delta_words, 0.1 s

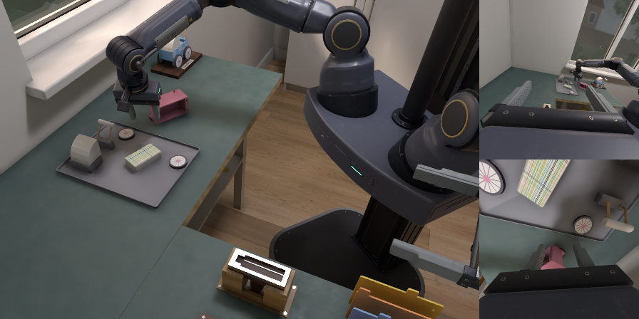R -244 656 861, 1 96 27, -100 0 4, 56. L 224 365 302, -87 7 48, 47 -15 87, 110. Camera 724, 2 69 73, 100 -3 0

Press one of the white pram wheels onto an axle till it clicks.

R left 10 down 1 near 3 tipnear 7 cw 7 tipleft 1 L right 0 tipaway 0
